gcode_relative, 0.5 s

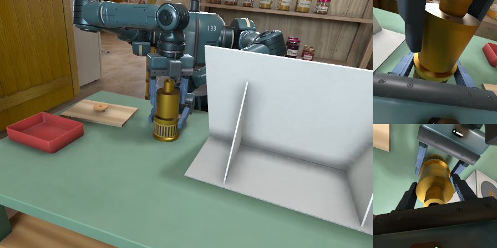R 515 -129 112, 0 -1 -100, -24 97 -1, 71. L 522 -132 52, 90 -36 -25, -37 -93 0, 74. Base. Camera 1154 -183 364, -88 15 -45, 13 99 9

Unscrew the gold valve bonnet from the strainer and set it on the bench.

T1 G91 G1 X0.0 Y-0.1 Z-0.9 A0.2 B-0.5 C-58.9 S71.0
T2 G91 G1 X0.0 Y0.0 Z0.0 A0.0 B0.0 C0.0 S63.0
